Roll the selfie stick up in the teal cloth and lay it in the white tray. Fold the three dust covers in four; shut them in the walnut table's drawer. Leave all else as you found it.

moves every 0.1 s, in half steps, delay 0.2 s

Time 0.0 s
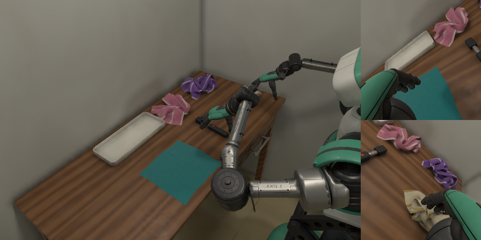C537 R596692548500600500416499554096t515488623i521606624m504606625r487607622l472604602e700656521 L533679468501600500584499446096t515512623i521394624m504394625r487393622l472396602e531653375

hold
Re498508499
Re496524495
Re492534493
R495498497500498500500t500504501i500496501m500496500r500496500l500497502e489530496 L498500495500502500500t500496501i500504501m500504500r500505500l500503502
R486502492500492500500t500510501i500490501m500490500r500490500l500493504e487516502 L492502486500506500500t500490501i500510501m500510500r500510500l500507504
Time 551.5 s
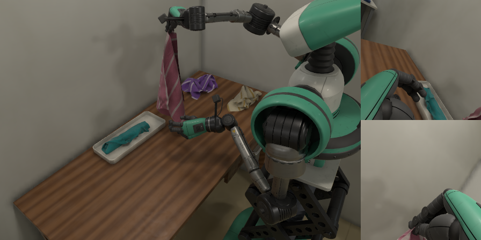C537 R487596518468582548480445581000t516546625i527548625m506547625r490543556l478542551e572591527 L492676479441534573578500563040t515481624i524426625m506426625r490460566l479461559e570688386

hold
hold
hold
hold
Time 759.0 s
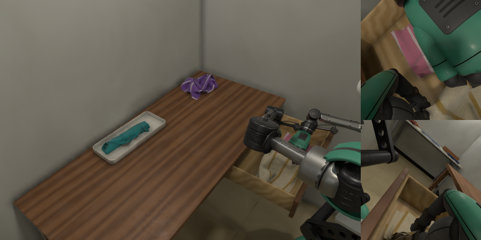C537 R622734475480595475442468425000t512536625i522546624m508550626r490543556l478542551e717696473 L598735493474591467445458428000t513462625i522451625m505450626r490457556l478458551e560647424

R511518518 L511518518
R514520520 L513520521
R514522520 L513522521e529534509
R514522520 L513522521e528542507
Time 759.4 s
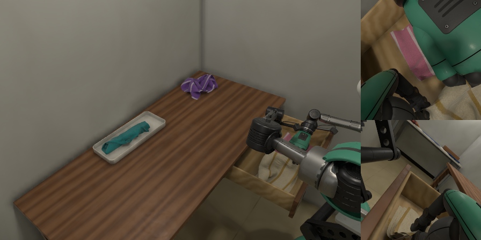C537 R624737478480595475442468425000t512536625i522546624m508550626r490543556l478542551e718695473 L600738496474591466445458428000t513462625i522451625m505450626r490457556l478458551e564650426

R513522519 L512522520e530540508
R513522519 L510522519e531536506
R513520519 L512520520e534532505
R512520516 L511520518e534528505
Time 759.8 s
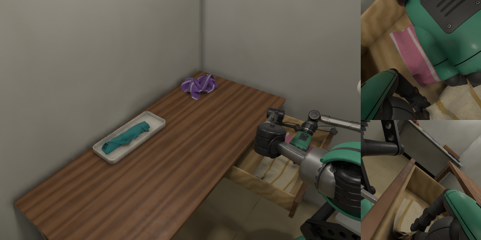C537 R627742482480595475442468425000t512536625i522546624m508550626r490543556l478542551e718695473 L603743500474591466445458428000t513462625i522451625m505450626r490457556l478458551e571658428

R511520513 L510520515e533522507
R509518512 L508518514e533518507
R509518512 L508518511e534516505
R508516509 L507516508e530514503
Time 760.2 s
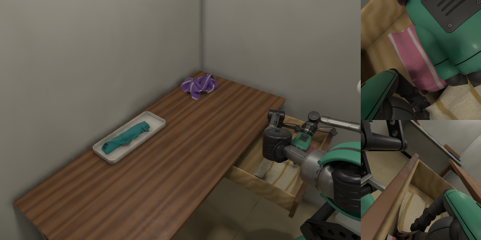C537 R629746486480595475442468425000t512536625i522546624m508550626r490543556l478542551e717695473 L605747504474591466445458428000t513462625i522451625m505450626r490457556l478458551e578664430

R506512506 L505512507e526512503
R504508505 L504508505e517510503
R503504504 L503504504e509506500
hold
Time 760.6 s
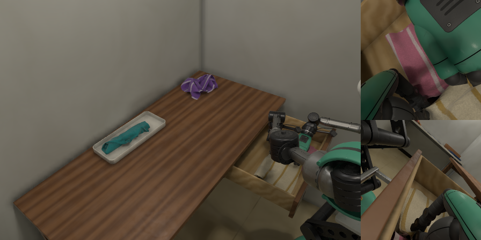C537 R631750488480595475442468425000t512536625i522546624m508550626r490543556l478542551e717695473 L607751506474591466445458428000t513462625i522451625m505450626r490457556l478458551e585667430

hold
hold
hold
hold
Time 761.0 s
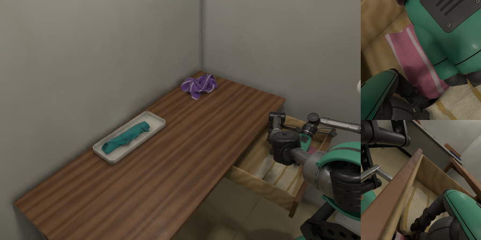C537 R631750488480595475442468425000t512536625i522546624m508550626r490543556l478542551e716696473 L607752507474591467445458428000t513462625i522451625m505450626r490457556l478458551e586668431

hold
R499502497 L498500499
R497504496 L497502496
R498506495 L496506495
R497506494 L496506495
R497506494 L496506495
R497504496 L497504496
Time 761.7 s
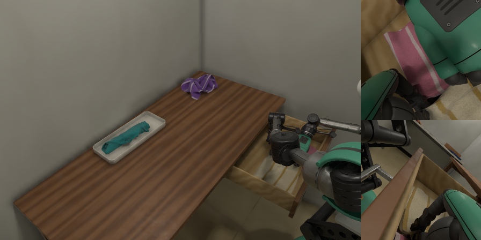C537 R631751488480595475442468425000t512536625i522546624m508550626r490543556l478542551e716696473 L607753506474591467445458428000t513462625i522451625m505450626r490457556l478458551e585669430

R499502497 L497502496
R499502497 L498502499
hold
hold
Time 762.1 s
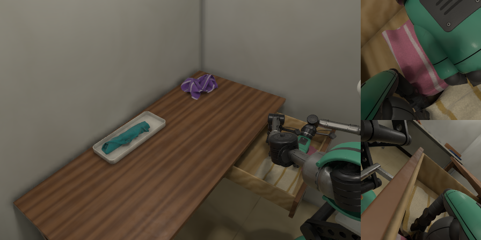C537 R630752487480595475442468425000t512536625i522546624m508550626r490543556l478542551e716696473 L606753505474591467445458428000t513462625i522451625m505450626r490457556l478458551e584669430

Rm497485492
hold
hold
hold
Rt507532486
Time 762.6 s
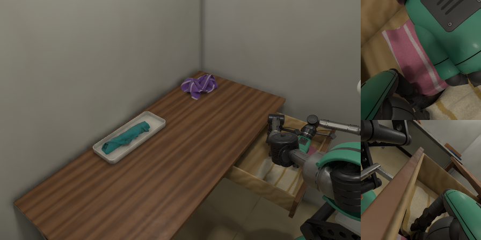C537 R630752487480595475442468425000t511536625i522546624m506550626r490543556l478542551e716696473 L606754505474591467445458428000t513462625i522451625m505450626r490457556l478458551e585669430

Rt506523491i499496498m499493495r500499502l500499501 Lt504479491i499508496m500508494r500501502l500501501
Rt504505497i501510501m500506498r500499503l501499503 Lt503496498i502492501m501494498r500502506l501501503
Rt504492500i501517502m501515500r500498508l501497506 Lt502509500i501485501m501485499l501503506
Rt504488500i501518500m501515500r500499505l501498507 Lt501511500i500482501m500484500l501502507
Rt502487501i500514500m501512501 Lt500512501m500488501r500500502
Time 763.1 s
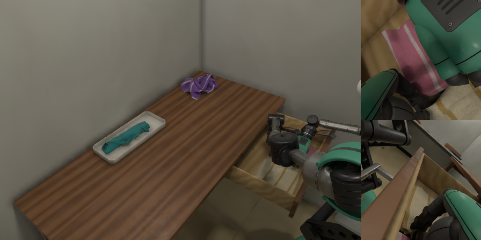C537 R630752487480595475442468425000t512538624i523549625m505552625r490542558l478541552e716696473 L606754505474591467445458428000t514462624i524451625m506449625r490459558l478459552e585669430

Rt500495500i500506499m500504500r500500502 Lt500505500i500493499m500496500r500500502
Ri500501500r500500502l500500501 Li500498499r500500502
Rr500500502 Lr500500502l500500501
Rr500500502 Lr500500502
